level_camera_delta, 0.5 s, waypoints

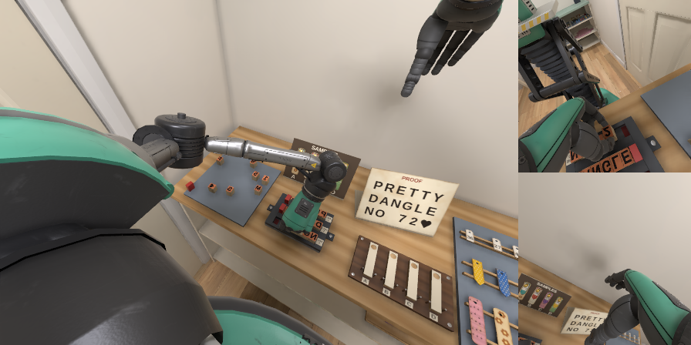R 281 164 376, 0 100 0, 60 0 80, 96, tips 15 -12 123, 21 106 124, 4 106 125, -13 107 122, -28 104 102. L 64 530 285, -13 95 27, 50 -18 85, 10, tips 15 -29 124, 15 -63 125, 7 -45 63, -10 -43 56, -22 -42 51. Base. Head 37 46. Camera 1388, -2 74 67, 100 3 0

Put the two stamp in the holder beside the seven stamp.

R500500500 L503504501497500499490t501486496i502512496m500500500r500501500l501501501 B500500500
